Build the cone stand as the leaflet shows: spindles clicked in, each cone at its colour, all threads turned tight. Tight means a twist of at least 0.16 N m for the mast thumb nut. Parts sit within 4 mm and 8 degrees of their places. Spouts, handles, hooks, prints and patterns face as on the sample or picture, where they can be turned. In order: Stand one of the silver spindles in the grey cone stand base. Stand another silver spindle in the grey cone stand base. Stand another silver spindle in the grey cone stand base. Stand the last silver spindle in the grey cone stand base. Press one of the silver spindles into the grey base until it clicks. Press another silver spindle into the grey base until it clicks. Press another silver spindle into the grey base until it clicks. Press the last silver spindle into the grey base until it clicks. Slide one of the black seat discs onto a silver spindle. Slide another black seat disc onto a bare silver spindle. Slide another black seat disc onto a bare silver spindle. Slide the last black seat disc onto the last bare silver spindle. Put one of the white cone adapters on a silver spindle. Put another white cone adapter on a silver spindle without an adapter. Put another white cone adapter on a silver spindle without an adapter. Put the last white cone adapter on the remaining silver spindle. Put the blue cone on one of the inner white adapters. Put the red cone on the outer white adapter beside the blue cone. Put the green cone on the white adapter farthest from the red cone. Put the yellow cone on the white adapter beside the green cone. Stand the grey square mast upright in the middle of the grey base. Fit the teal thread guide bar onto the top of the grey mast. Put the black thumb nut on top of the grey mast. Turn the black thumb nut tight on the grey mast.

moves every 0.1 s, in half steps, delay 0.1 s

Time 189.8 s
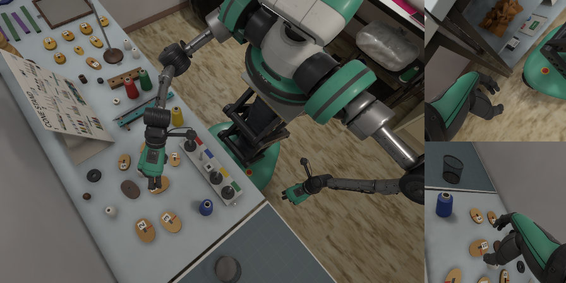C566 R467694306499600501480500402067t515505625i524588625m506588625r490540566l479539560e474673409 L611769308531594514586466538030t515476624i524431625m507431626r490460566l478461559e645638289

R500550500e503566493 L502544502502500498500e487542489
R500558498500500498500e504576491 L500554500e485552489
R498558498e502572491 L500554500e485554489
R500548500e498566492 L500548500e485548489
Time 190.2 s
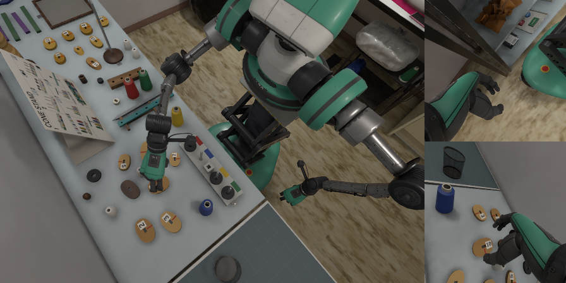C566 R467706306500600501480501402067t515505625i524588625m506588625r490540566l479539560e475687408 L612779308532593515585464538030t515476624i524431625m507431626r490460566l478461559e643648287

R502540502e496562491 L500544500e483542488
R502540502e496562491 L500542500e483542488
R500536500e495562489 L500540500e482540486
R500526500e493558485 L498530498e475530481
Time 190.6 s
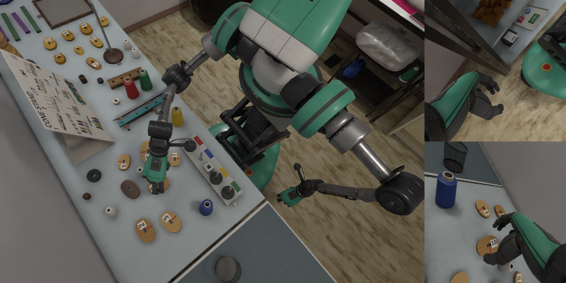C566 R467714306500600500480500402067t515505625i524588625m506588625r490540566l479539560e474700406 L612788308532594514586465538030t515476624i524431625m507431626r490460566l478461559e639657284

R500506500500498502500e494540485 L495514497498500502500e478516483
hold
hold
hold
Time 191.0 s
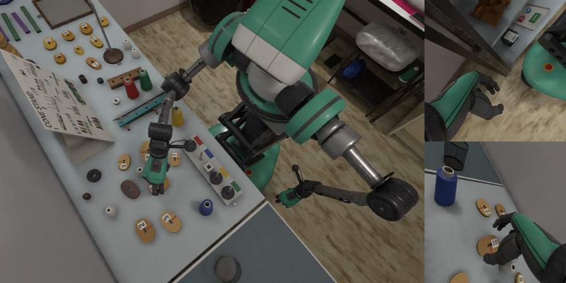C566 R467715306499600500481500402067t515505625i524588625m506588625r490540566l479539560e473705404 L611790308531594514586466538030t515476624i524431625m507431626r490460566l478461559e636659282

R502504502
hold
R488502501500504500500
R464502504500512500500
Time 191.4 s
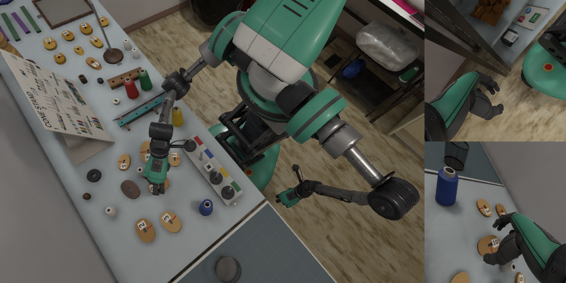C566 R467715306499600501480500402067t515505625i524588625m506588625r490540566l479539560e473705404 L611790308531594514586466538030t515476624i524431625m507431626r490460566l478461559e637659282

R436500507500522500500
R412502510502528502500
R398500511504532501500
R389500509507534503500
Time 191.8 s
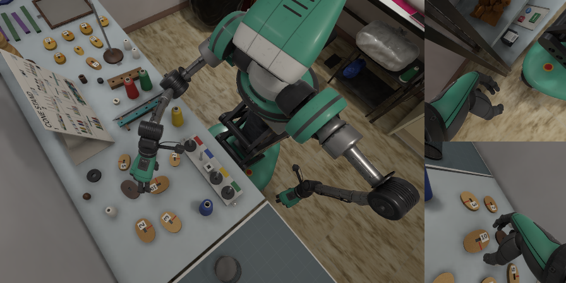C566 R451715307499600502463502407067t515505625i524588625m506588625r490540566l479539560e471702404 L611790308531594514586466538030t515476624i524431625m507431626r490460566l478461559e636659282

R389498507505536503500
R387500507503536503500
R387502507498536502500
R385504510497538503500
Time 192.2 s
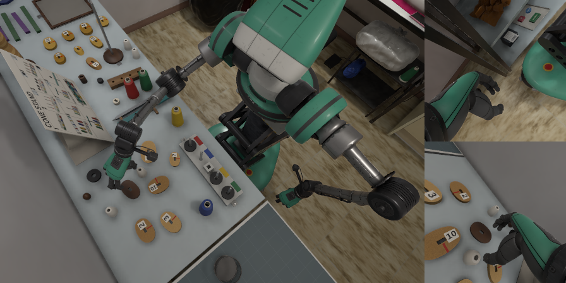C566 R428715309499600505441504419067t515505625i524588625m506588625r490540566l479539560e468696401 L611790308531594514586466538030t515476624i524431625m507431626r490460566l478461559e637659282

R388508511495538503500
R392512512493536504500
R404516512492534502500
R418520511492528502500
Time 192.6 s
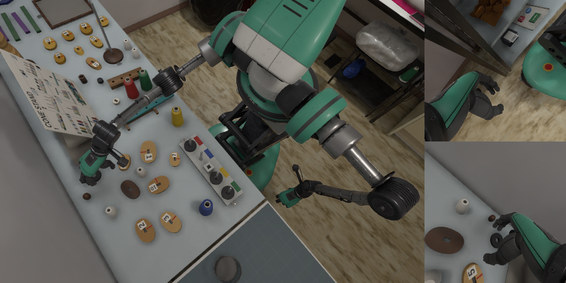C566 R406718311500600501423500436067t515505625i524588625m506588625r490540566l479539560e467690397 L611790308531594514586466538030t515476624i524431625m507431626r490460566l478461559e637659282

R440524508497522503500
R464524504498516502500
R484520502498510502500
R496512501
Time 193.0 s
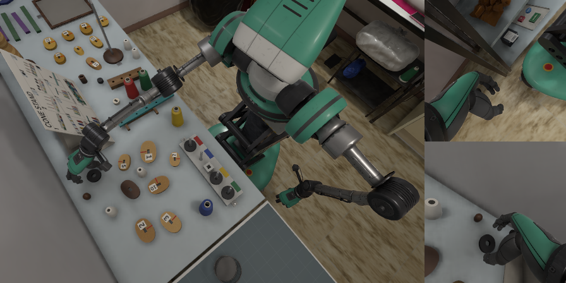C566 R397722312499600499416499446067t515505625i524588625m506588625r490540566l479539560e467687394 L611790308531594514586466538030t515476624i524431625m507431626r490460566l478461559e637659282

R500508500500502500500
hold
hold
hold
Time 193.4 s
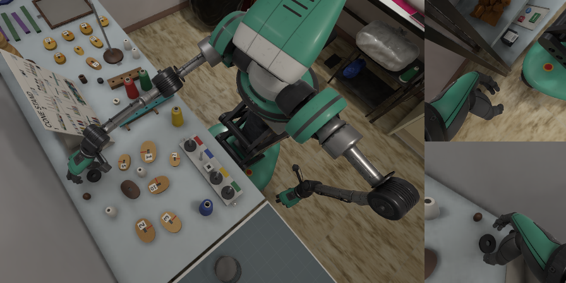C566 R397723312499600499415499447067t515505625i524588625m506588625r490540566l479539560e467687394 L611790308531594514586466538030t515476624i524431625m507431626r490460566l478461559e637659282

hold
R499514504
R497528507
R498534509
R499526504
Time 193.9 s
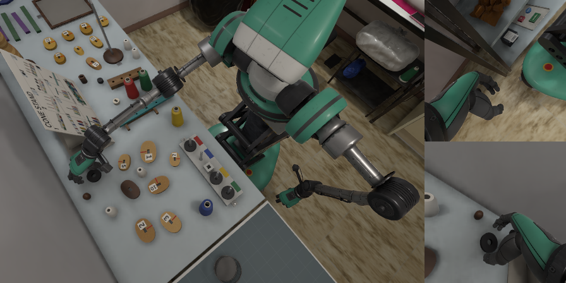C566 R397727313499600499415499447067t515505625i524588625m506588625r490540566l479539560e467689395 L611790308531594514586466538030t515476624i524431625m507431626r490460566l478461559e637659282

R500520502
R500516500500500502500
hold
R500504500
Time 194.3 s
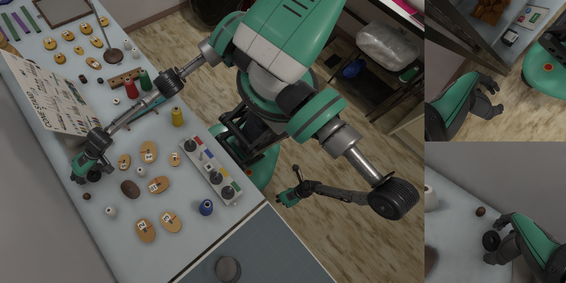C566 R397731313498600499415498447067t515505625i524588625m506588625r490540566l479539560e468690395 L611790308531594514586466538030t515476624i524431625m507431626r490460566l478461559e637659282

hold
hold
R502504500
Rt500501499
R500506500
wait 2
R500504502t500505500i500497500m500497500
R500502502t500507501i500495500m500495500
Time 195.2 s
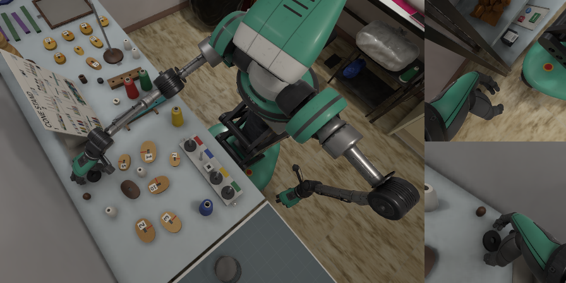C566 R397731313498600499415498447067t515506624i524587625m506588625r490540566l479539560e468691395 L611790308531594514586466538030t515476624i524431625m507431626r490460566l478461559e637659282

Rt500507501
R500502500t500507501i500495500m500495500
Rt500505500i500495500m500495500
Ri500495500m500495500
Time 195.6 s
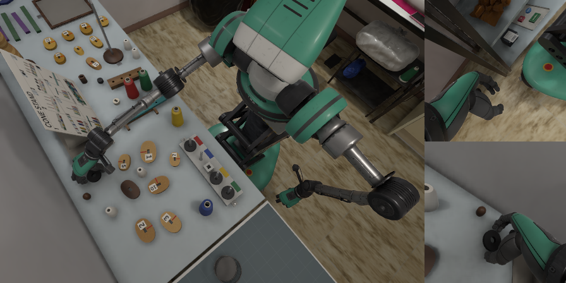C566 R397731313499600499415498447055t515510625i524581625m506582625r490540566l479539560e468690395 L611790308531594514586466538030t515476624i524431625m507431626r490460566l478461559e637659282

Rt500504500i500495500m500495500
Rt500504500i500495500m500495500
Rt500505500i500495500m500495500
Ri500495500m500495500
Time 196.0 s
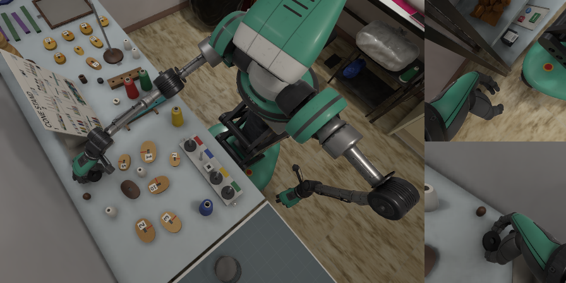C566 R397731313499600499415498447048t515512625i524575625m506576625r490540566l479539560e468690395 L611790308531594514586466538030t515476624i524431625m507431626r490460566l478461559e637659282

Rt500501500i500499500m500498500
Rt500506499i500498499r500500499
Rt501511499i499496499m500497499r500500497l500500498
R504490501498498500500t501515498i499494499m500495498
R513464503498492500500r500500497l501500497
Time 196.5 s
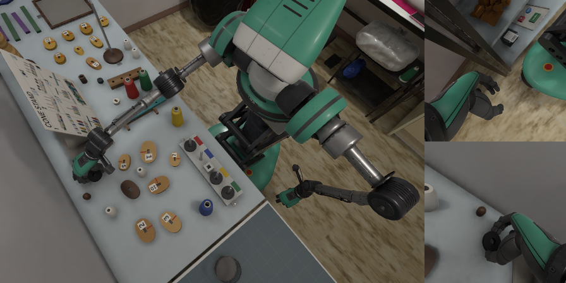C566 R397730313499600499415498447046t515513624i524574625m506574625r490540564l479539558e468691396 L611790308531594514586466538030t515476624i524431625m507431626r490460566l478461559e637659282

R537446508498484502500t501514498i499492499m500493498r500500497
R569444515499478504500t501514499r500500497l501501497e492530555
R597456519499472504500r500500497
R610464522499468506500
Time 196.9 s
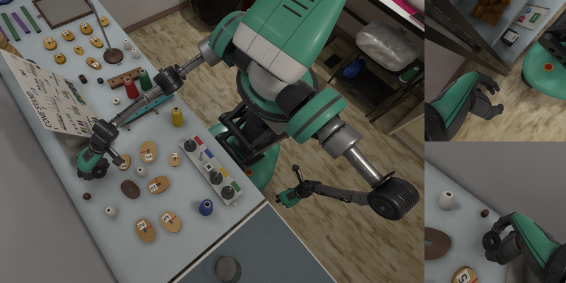C566 R409720316496600498424495435045t515513624i524574625m506574625r490540561l479540555e467696405 L611790308531594514586466538030t515476624i524431625m507431626r490460566l478461559e637659282

R616474523499466506500r500501497l500500498
R618476524500464508500
R618476524499464506500
R618474524501466506500r499501498l500501498
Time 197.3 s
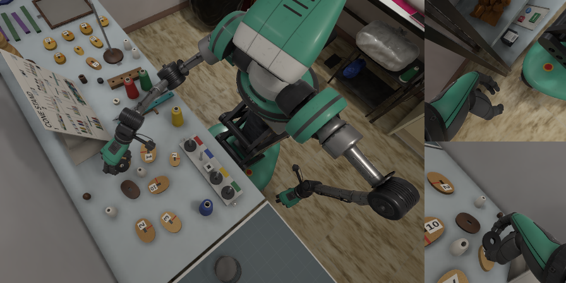C566 R432715320490599495442490419045t515513625i524574625m506574625r491541558l479540553e469704418 L611790308531594514586466538030t515476624i524431625m507431626r490460566l478461559e637659282

R618472522503470503500
R616472523502472502500
R616472521503474497500r500502499l500501499e501504512
R615470519505474495500
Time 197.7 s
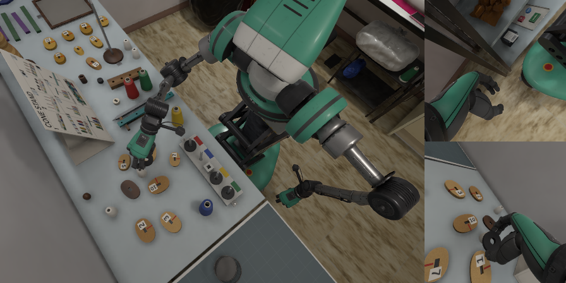C566 R456709325489599494459490409045t515513625i524574625m506574625r490542556l478541551e470707423 L611790308531594514586466538030t515476624i524431625m507431626r490460566l478461559e637659282

R615468517506476492500
R615468517506478490500
R614468515506480488500
R614470515504480491500
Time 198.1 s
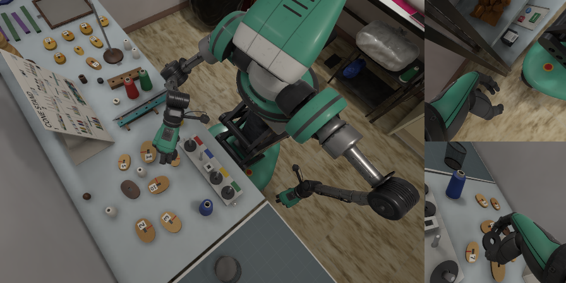C566 R479703329495600496473495404045t515513625i524574625m506574625r490543556l478542551e471707419 L611790308531594514586466538030t515476624i524431625m507431626r490460566l478461559e637659282

R607476512504480491500
R594484509503480493500
R573496506501484496500
R550506505500488498500
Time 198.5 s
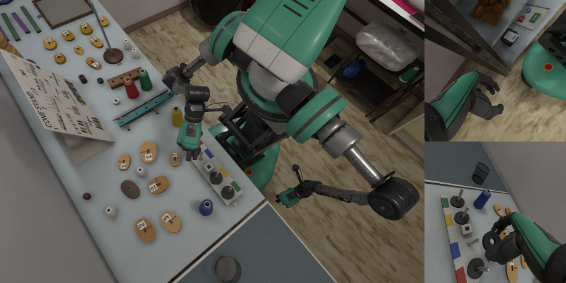C566 R498700331499600497486497401045t515513625i524574625m506574625r490543556l478542551e473709413 L611790308531594514586466538030t515476624i524431625m507431626r490460566l478461559e637659282

R530512503
R513508501502496500500
hold
hold
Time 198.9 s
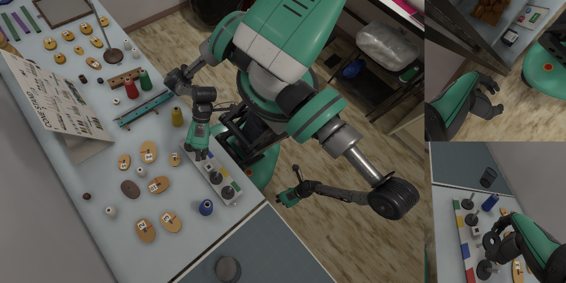C566 R502702331499600498489498401045t515513625i524574625m506574625r490543556l478542551e474709412 L611790308531594514586466538030t515476624i524431625m507431626r490460566l478461559e637659282

R500500500
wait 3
R497508497501500496500
R496518493503500493500t500514498
R497532495503500493500
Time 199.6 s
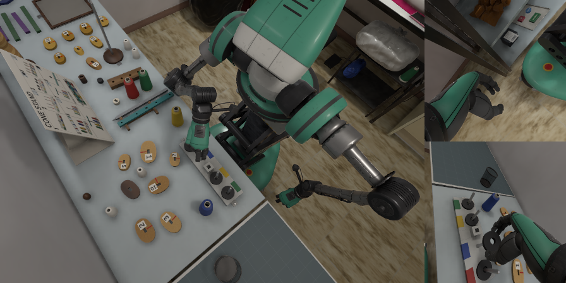C566 R502703331501600499489499401045t515513625i524574625m506574625r490543556l478542551e475710413 L611790308531594514586466538030t515476624i524431625m507431626r490460566l478461559e637659282

R500546500
R502564502
R502574502
R502570502
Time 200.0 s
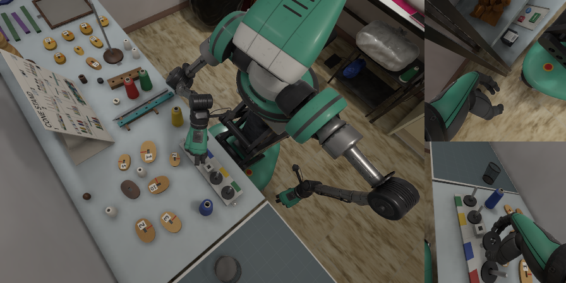C566 R502714330503600500489500401045t514513624i524573625m506574625r490543556l478542551e477714420 L611790308531594514586466538030t515476624i524431625m507431626r490460566l478461559e637659282

R500558500
R500542500
R502530500i500495499m500495499
hold
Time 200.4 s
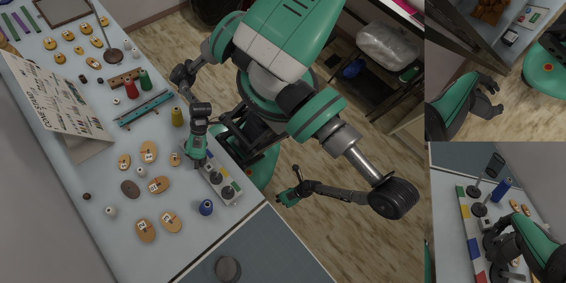C566 R501724331503600499489500401045t514512624i523573625m506573625r490543556l478542551e479717426 L611790308531594514586466538030t515476624i524431625m507431626r490460566l478461559e637659282

hold
hold
Rt501512499i500495499m500496499
Rt500504500i500498500m500499500
R504500501t500499500i500501500m500501500
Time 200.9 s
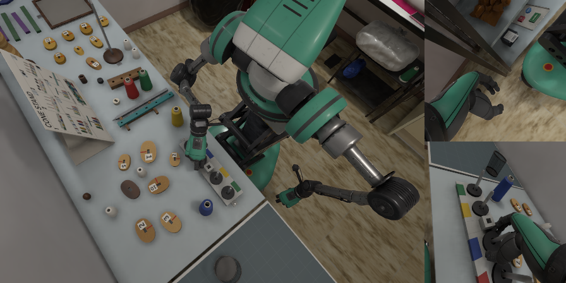C566 R501725331503600499488500401046t514513624i523573625m506573625r490543556l478542551e479717426 L611790308531594514586466538030t515476624i524431625m507431626r490460566l478461559e637659282

R504494501t500499500
R504474499t500498500i500502500m500502500
R504448499t500498500i500503500m500503500
R502418500t500495500i501508500m500508500r500499501l500499501
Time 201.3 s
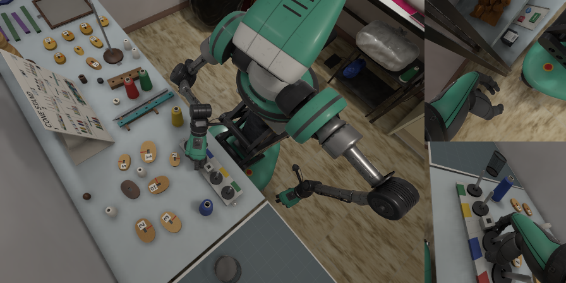C566 R501722331503600500488500401050t514510624i522575625m506575625r490543556l478542551e479716423 L611790308531594514586466538030t515476624i524431625m507431626r490460566l478461559e637659282

R495404497t500492500i501515500m500512500r500499502l500500503
R465416481500502502500t501495500i501511500r500498506l500499504
R432440464501506504500t501499500r500499504l501497504
R411466453501508506500r500497504l501498505
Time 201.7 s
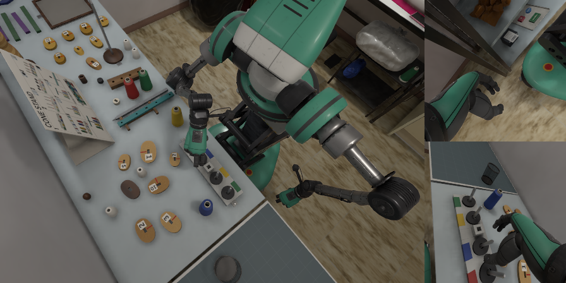C566 R497706328502600500488500401068t515504624i523588625m506587625r490541560l478541554e474709413 L611790308531594514586466538030t515476624i524431625m507431626r490460566l478461559e637659282

R404482446501508506500r500498503l500500503
R403492444504508507500r500499503l500500503
R403492442504510509500
R402492440507510511500r500500502
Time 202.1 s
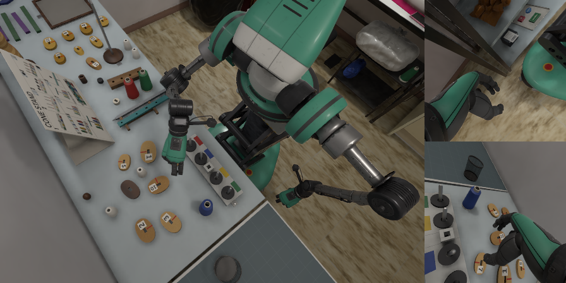C566 R478702317498600502482502402068t515505624i523588625m506588625r490539564l478540558e470702406 L611790308531594514586466538030t515476624i524431625m507431626r490460566l478461559e637659282

R404492438505510513500r500501501
R406492438503510514500r500501501
R406496438501510512500r500501501
R406502438494512508500
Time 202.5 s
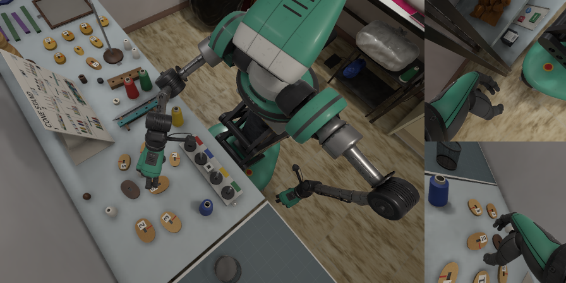C566 R459700305491599506475504403068t515505624i523588625m506588625r490540565l478539559e469693397 L611790308531594514586466538030t515476624i524431625m507431626r490460566l478461559e637659282

R406508438487512507500
R406516438479514505500
R408524439472514502500
R413534442469514499500
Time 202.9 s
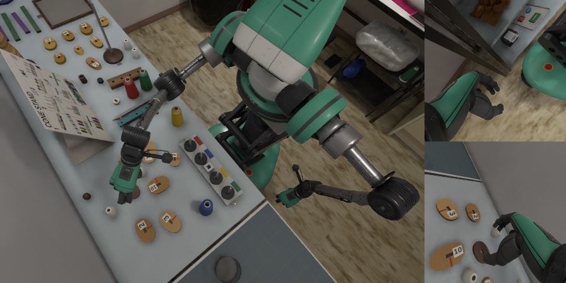C566 R440702292489599498467495406068t515505624i523588625m506588625r490540566l478539559e470688391 L611790308531594514586466538030t515476624i524431625m507431626r490460566l478461559e637659282

R418538445469516499500
R432540454473514500500
R447538465480512501500
R466534477486508501500
